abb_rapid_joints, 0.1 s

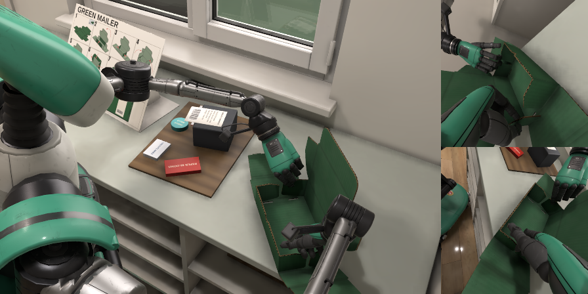R joints 86 55 -79 92 94 -76 -43, 524 -237 845, -6 -32 -95, 20 92 -32, 0, tips 65 96 80, 24 80 106, 4 84 111, -14 78 105, -32 69 91. L joints 80 31 -75 79 97 -49 -80, 616 11 841, 49 -14 -86, 27 96 0, 0, tips 12 -36 124, 16 -55 125, 6 -45 62, -10 -43 56, -22 -41 51. Torso joints 198. Base. Camera 136 -596 1618, 31 68 -66, 91 -41 1
T_ROB_R: MoveAbsJ [86.3,55.3,-79.1,92.0,94.0,-75.5,-43.5], vmax, fine, tool0;
T_ROB_R: g_MoveTo 0.0;
T_ROB_R: Set_thumb [64.8,95.9,80.0];
T_ROB_R: Set_index [23.8,80.4,105.6];
T_ROB_R: Set_middle [4.4,84.3,111.1];
T_ROB_R: Set_ring [-13.8,77.6,105.5];
T_ROB_R: Set_little [-31.9,68.7,90.9];
T_ROB_L: MoveAbsJ [79.5,31.4,-75.2,79.2,97.0,-49.2,-80.0], vmax, fine, tool0;
T_ROB_L: g_MoveTo 0.0;
T_ROB_L: Set_thumb [11.9,-36.0,123.7];
T_ROB_L: Set_index [16.3,-54.6,125.2];
T_ROB_L: Set_middle [6.1,-44.9,62.4];
T_ROB_L: Set_ring [-10.1,-43.1,55.7];
T_ROB_L: Set_little [-21.9,-41.3,51.1];
Set_torso [197.5];
Set_base [0.0,0.0,0.0];

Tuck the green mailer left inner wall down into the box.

T_ROB_R: MoveAbsJ [85.9,54.4,-80.0,90.9,93.3,-76.1,-43.5], vmax, fine, tool0;
T_ROB_R: Set_index [24.9,82.3,106.5];
T_ROB_R: Set_middle [4.4,85.0,111.9];
T_ROB_R: Set_ring [-14.9,81.4,106.8];
T_ROB_R: Set_little [-31.9,68.6,90.8];
T_ROB_L: MoveAbsJ [85.0,28.3,-75.2,72.0,103.0,-59.3,-76.3], vmax, fine, tool0;
T_ROB_L: g_MoveTo 18.2;
T_ROB_L: Set_thumb [13.9,-21.7,124.3];
T_ROB_L: Set_index [14.3,-74.6,123.7];
T_ROB_L: Set_middle [6.1,-43.9,68.6];
T_ROB_L: Set_ring [-10.1,-41.5,60.9];
T_ROB_L: Set_little [-21.4,-39.7,55.7];
Set_base [0.1,-0.1,0.0];
